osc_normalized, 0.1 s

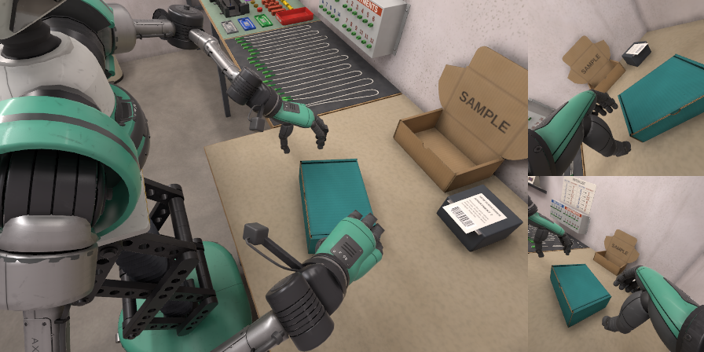R 387 -308 204, 26 39 -89, 88 28 38, 63, tips 15 8 124, 21 85 126, 4 86 125, -12 87 121, -27 89 109. L 456 -17 143, 16 -4 -99, -94 29 -16, 68, tips 15 -5 124, 21 -89 125, 4 -88 125, -13 -89 122, -27 -91 109. Base. Camera 189 -517 693, 20 62 -76, 94 -34 -4

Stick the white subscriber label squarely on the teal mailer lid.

[0.051, 0.005, -0.008, -0.024, -0.052, -0.056, -0.21, -0.001, 0.033, 0.000, 0.000, -0.014, -0.006, 0.000, -0.020, 0.000, 0.000, -0.020, 0.000, -0.001, -0.007, -0.002, 0.025, 0.007, -0.001, 0.019, 0.028, -0.085, -0.35, -0.001, -0.013, -0.002, -0.003, 0.019, 0.000, 0.000, 0.015, 0.003, 0.000, 0.014, 0.000, 0.002, 0.017, -0.003, 0.000, 0.000, 0.000]
